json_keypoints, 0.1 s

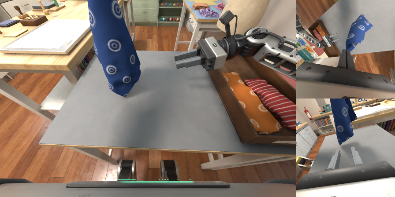R 436 -105 141, 2 95 -31, 100 -3 0, 34. L 461 106 414, -1 -42 -91, 64 70 -33, 2. Base. Head 0 53. Camera 114 0 352, 61 0 -80, 0 -100 0
{"right": {"points": [433.1, -218.9, 178.1, 409.1, -104.0, 141.3, 462.9, -105.4, 141.2]}, "left": {"points": [461.7, 155.8, 523.4, 467.4, 113.4, 410.8, 453.7, 98.3, 417.8]}, "base": [0.0, 0.0, 0.000], "head": [0.001, 0.920]}

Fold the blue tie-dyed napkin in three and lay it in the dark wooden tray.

{"right": {"points": [433.1, -218.8, 178.1, 409.1, -103.9, 141.3, 462.8, -105.3, 141.2]}, "left": {"points": [461.5, 154.8, 527.3, 466.7, 111.8, 415.0, 454.0, 97.8, 421.5]}}
